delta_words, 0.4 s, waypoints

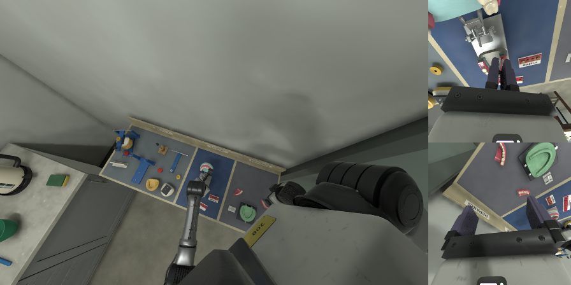R 289 738 6, 0 100 0, -76 0 -65, 94. L -63 879 56, 12 98 12, 72 0 -70, 8. Base. Camera 961, 0 94 35, 100 0 0

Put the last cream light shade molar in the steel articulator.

R right 0 L left 34 down 6 away 21 ccw 28 close 8 B500500500
